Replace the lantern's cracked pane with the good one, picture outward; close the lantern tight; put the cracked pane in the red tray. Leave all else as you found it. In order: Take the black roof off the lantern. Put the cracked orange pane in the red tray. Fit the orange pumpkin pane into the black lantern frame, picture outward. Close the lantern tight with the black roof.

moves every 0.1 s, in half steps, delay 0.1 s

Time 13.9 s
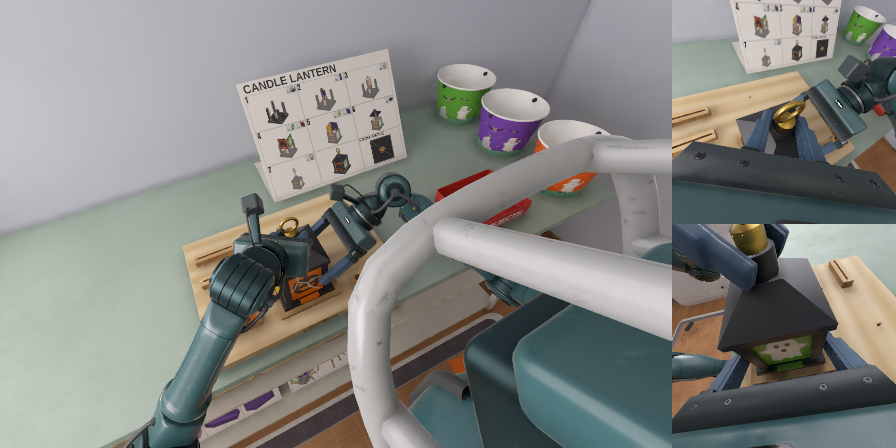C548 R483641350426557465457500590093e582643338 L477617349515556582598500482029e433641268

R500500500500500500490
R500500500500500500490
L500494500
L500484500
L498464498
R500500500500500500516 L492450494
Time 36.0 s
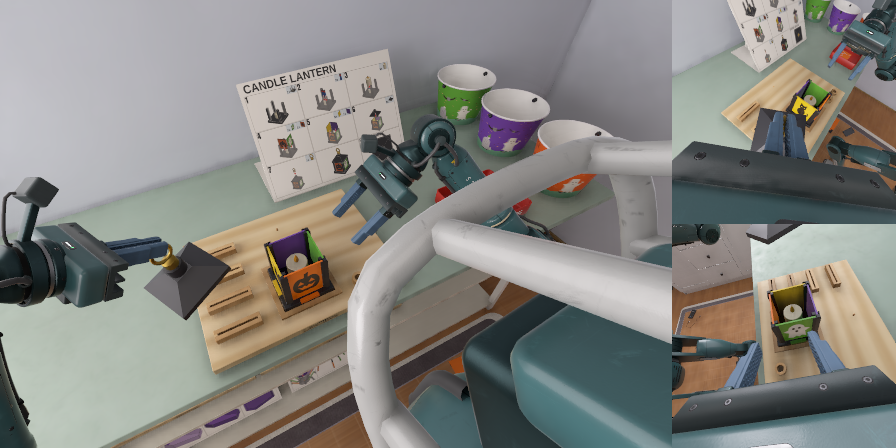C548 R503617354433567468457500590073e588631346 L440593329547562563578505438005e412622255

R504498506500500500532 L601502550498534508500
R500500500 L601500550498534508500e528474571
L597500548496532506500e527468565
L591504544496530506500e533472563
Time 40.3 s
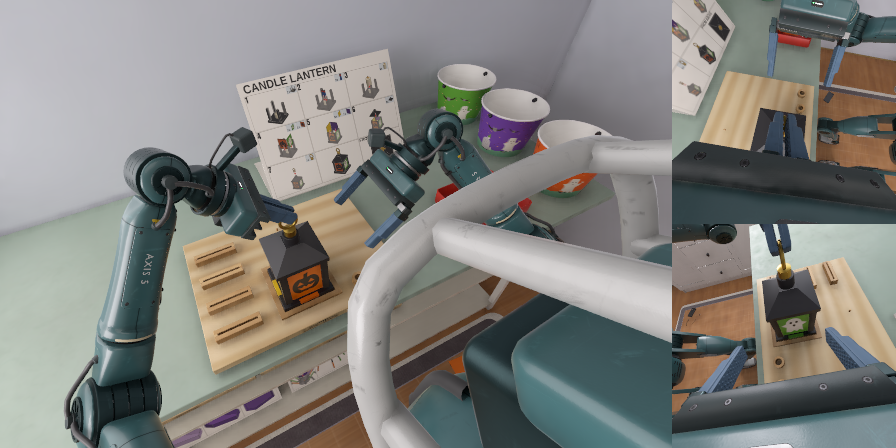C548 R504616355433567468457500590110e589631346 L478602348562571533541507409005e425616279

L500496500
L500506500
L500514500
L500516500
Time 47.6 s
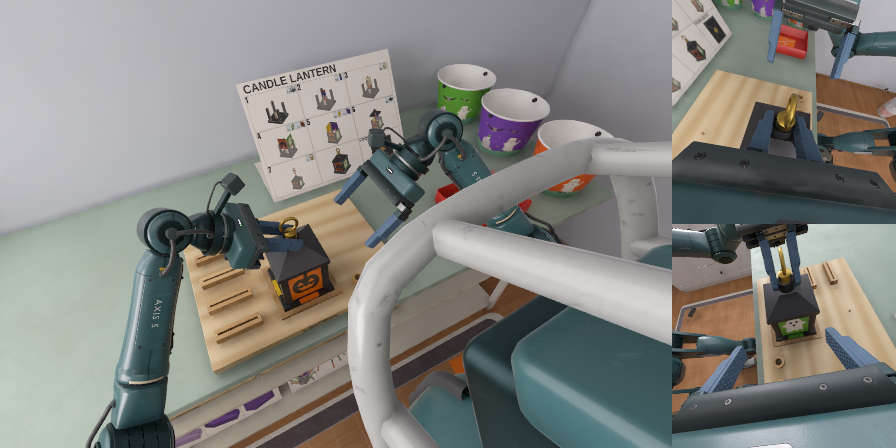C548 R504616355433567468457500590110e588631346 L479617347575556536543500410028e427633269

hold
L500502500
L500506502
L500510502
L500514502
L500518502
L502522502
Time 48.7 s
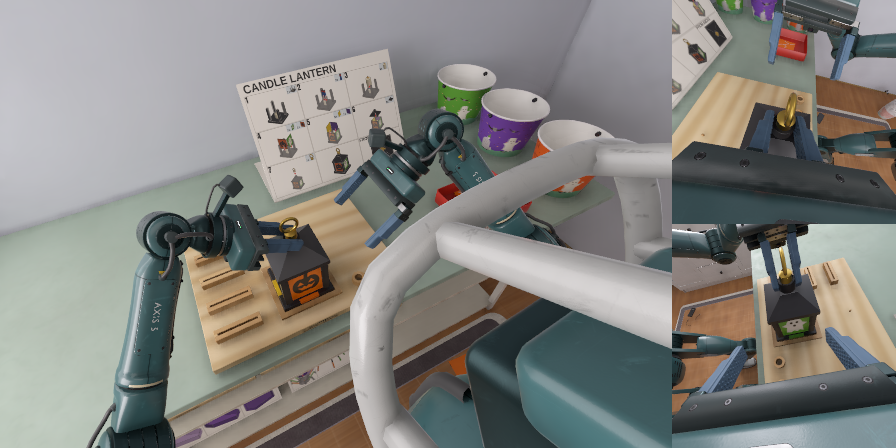C548 R504616355433567468457500590110e589631346 L479617347576554537543501410028e427634269

L502526502
L502522502
L502518502
L500514502
L500508502
L500502502
L500498502
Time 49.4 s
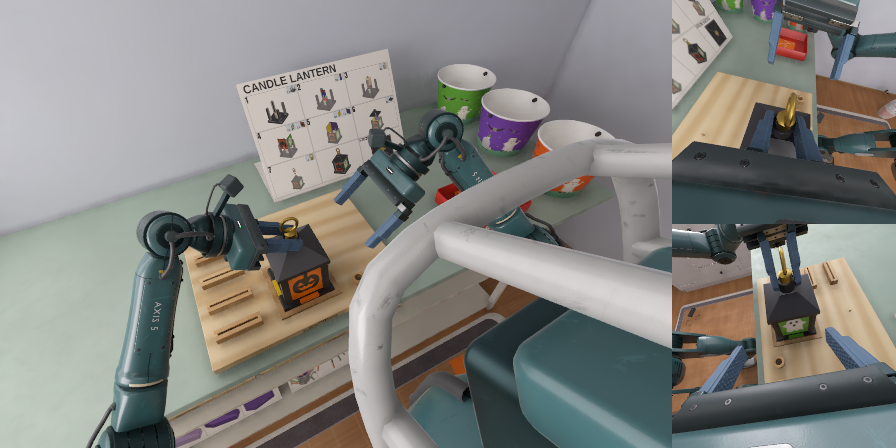C548 R504616355433567468457500590110e588631346 L479617348575555537543501410028e426633269

L500494500
L500492498
L500488498
hold
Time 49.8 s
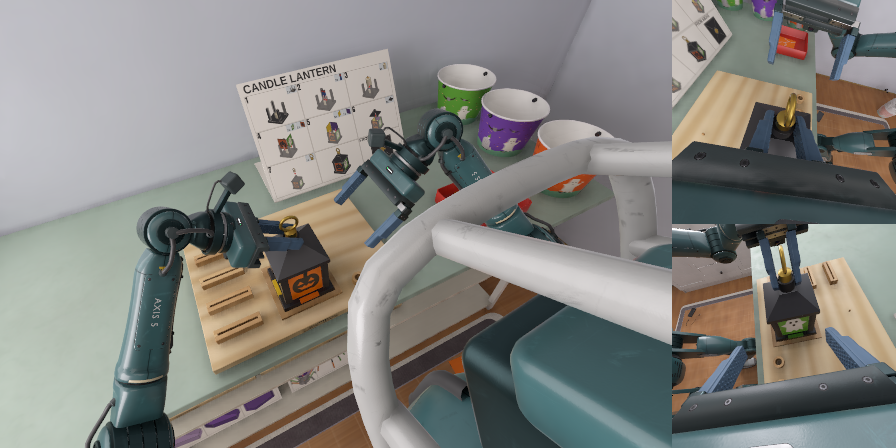C548 R504616355433567468457500590110e588631346 L479616348575556536543500410028e426632270

hold
hold
L500500500
L500502500
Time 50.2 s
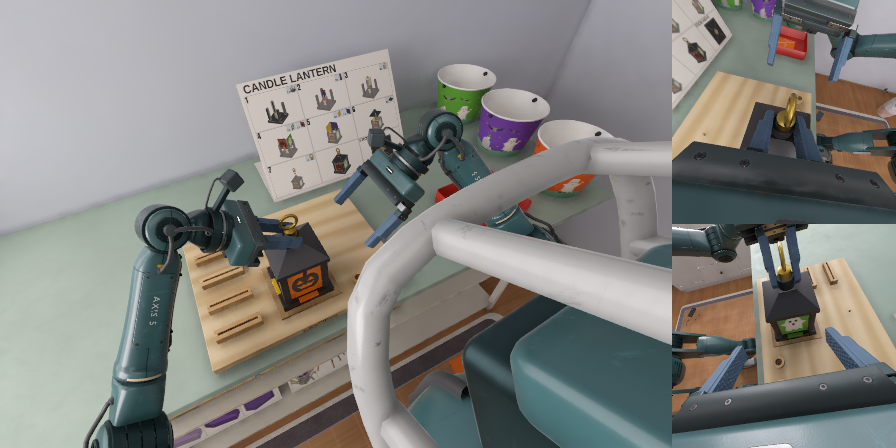C548 R504616355433567468457500590110e588631346 L479615348575556536543500410028e426632270

L500506500
L500506500
L500506500
L500502498500500500525
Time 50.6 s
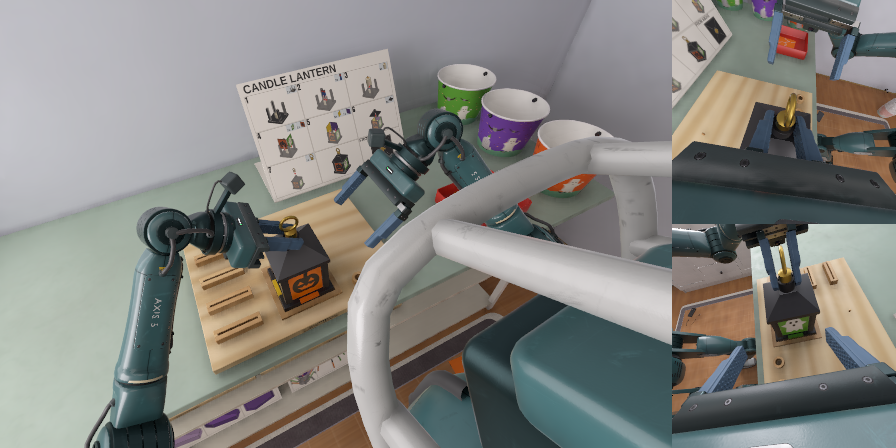C548 R504616355433567468457500590110e588631346 L479617348575556536543500410028e426633270

hold
hold
L500502500
hold
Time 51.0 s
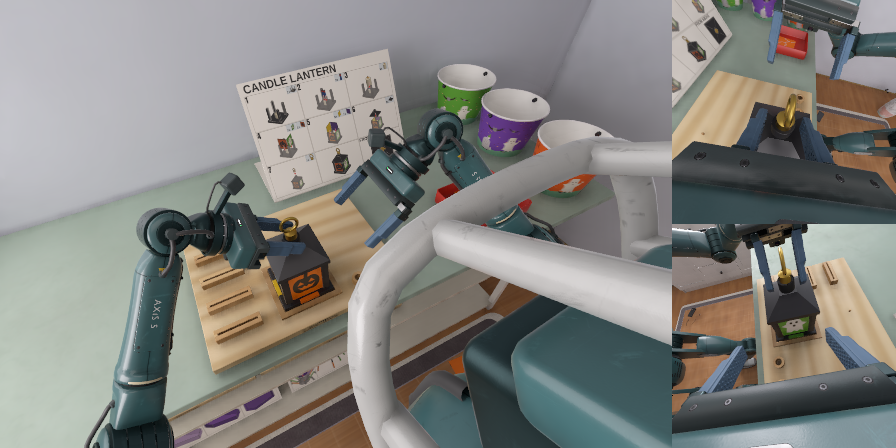C548 R504616355433567468457500590110e588631346 L479617347575556536543500410053e426633269

hold
L498500500
L492494496
L482486490
L470476485
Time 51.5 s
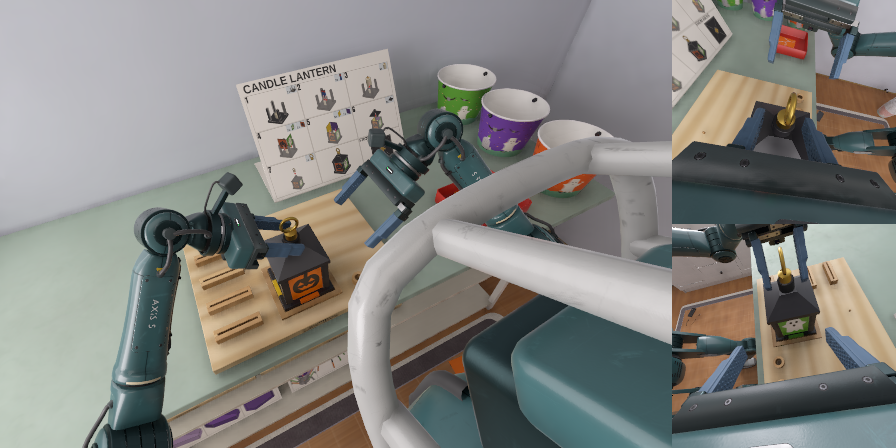C548 R504616355433567468457500590110e588631346 L477616347575556536543500410053e425632269

L458466481500500500540e486486492
L449458477500500500540
L447452473500500500540
L445446473500500500540
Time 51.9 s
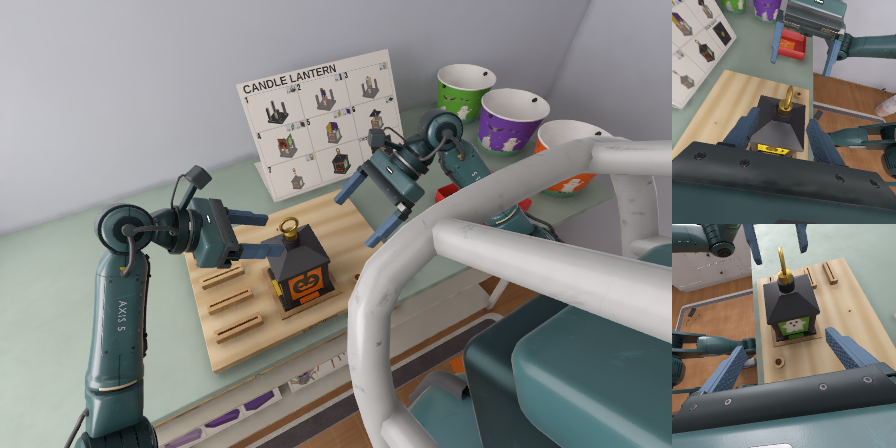C548 R504616355433567468457500590110e589631346 L467607342575556536544500410075e421628267

L449446475500500500535
L462458481
L478476488
L490490496
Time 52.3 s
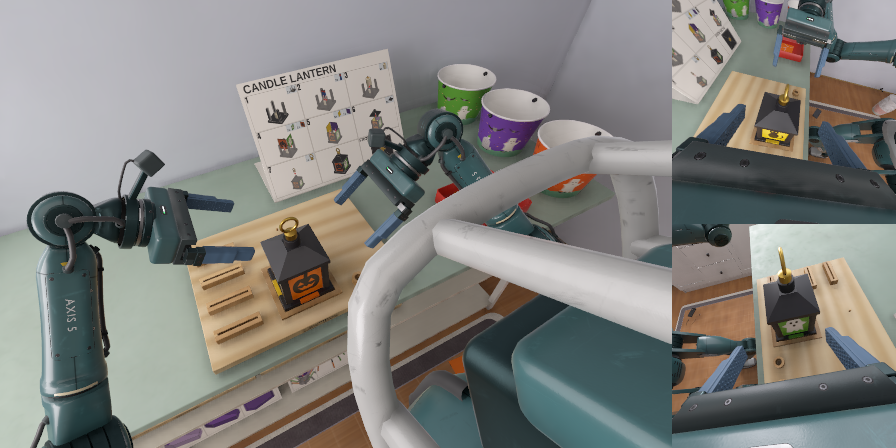C548 R504616355433567468457500590110e589631346 L459598338575556536544500410110e418622266

hold
L500500500
hold
hold
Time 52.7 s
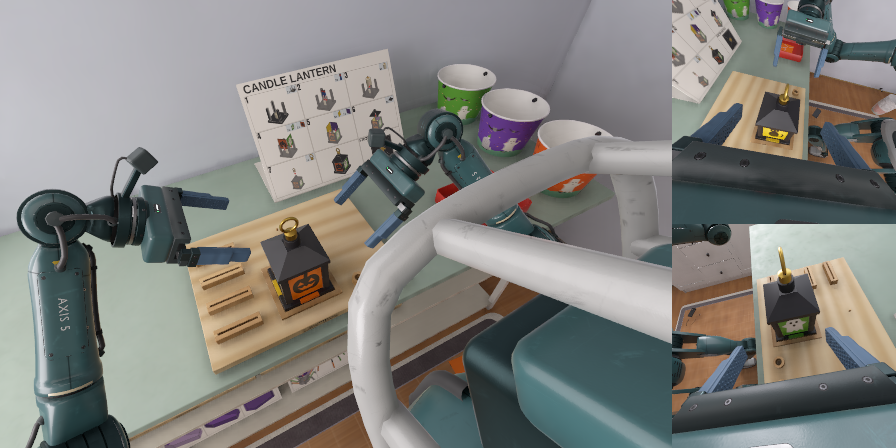C548 R504616355433567468457500590110e589631346 L458598338575556536544500410110e418622266

hold
hold
hold
hold
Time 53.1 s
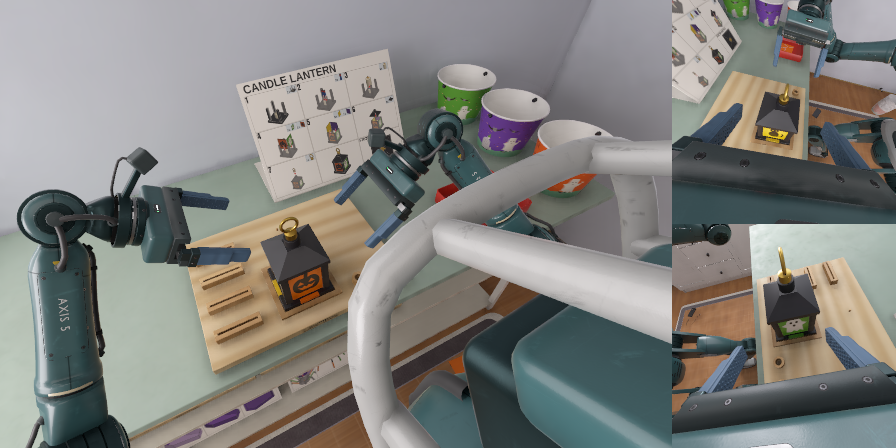C548 R504616355433567468457500590110e589631346 L458598338575556536544500410110e418622266

done
